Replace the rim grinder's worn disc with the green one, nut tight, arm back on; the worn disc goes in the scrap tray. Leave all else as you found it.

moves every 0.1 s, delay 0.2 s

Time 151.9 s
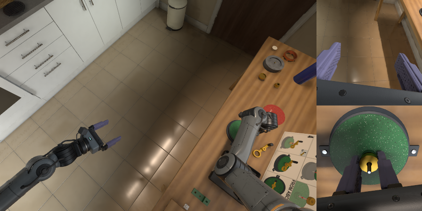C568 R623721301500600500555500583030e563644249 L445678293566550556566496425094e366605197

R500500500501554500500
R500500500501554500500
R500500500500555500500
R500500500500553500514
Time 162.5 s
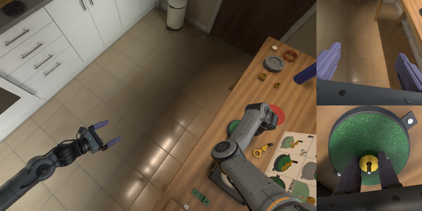C568 R623721301500600500593500535031e560638261 L445678293566550556566496425094e366605197

R500500501500509500500
R500500500500497500500
R500500499500493500500
hold
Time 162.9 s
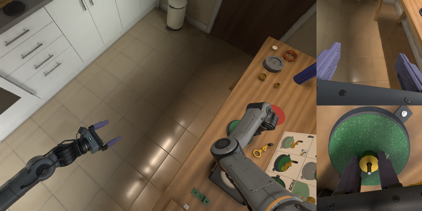C568 R623721301500600500598500520031e559636263 L445678293566550556566496425094e366605197

hold
hold
R500500499500510500500
R500500499500521500500
R499500500500525500500
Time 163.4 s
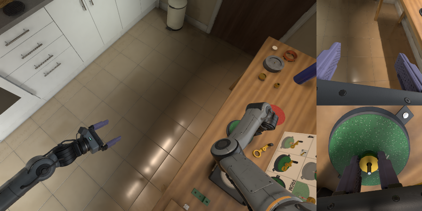C568 R623721301500600500597500525031e559637262 L445678293566550556566496425094e366605197

R499500501500525500500
R500500501500524500500
R500500501500525500500
R500500501500526500500
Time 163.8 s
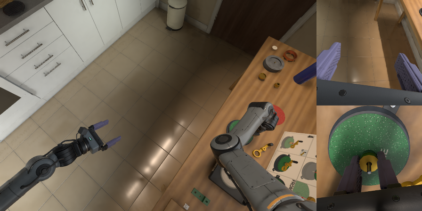C568 R623721301500600500600500491029e558634266 L445678293566550556566496425094e366605197

R500500500500494500500
hold
hold
hold
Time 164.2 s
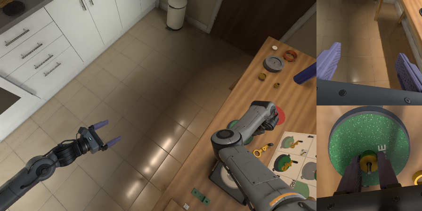C568 R623721301500600500596500472029e558633268 L445678293566550556566496425094e366605197

hold
R500500500500502500500
R500500501500506500500
R500500501500510500500
R500500500500499500500
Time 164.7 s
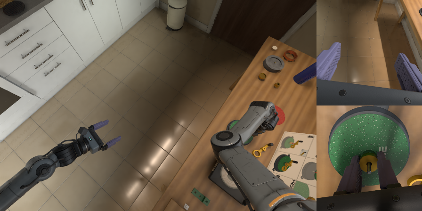C568 R623721301500600500597500476029e558633268 L445678293566550556566496425094e366605197

hold
hold
hold
hold
